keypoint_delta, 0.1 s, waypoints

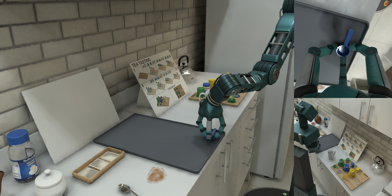R 232 516 948, 0 100 0, 66 0 -75, 36, tips 0 -26 153, 23 14 153, -22 13 153. Base. Camera 539, -2 34 94, 100 5 0

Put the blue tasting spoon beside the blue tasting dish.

R501500501509500485487500511t500508497i491495496m510494495 B500500500
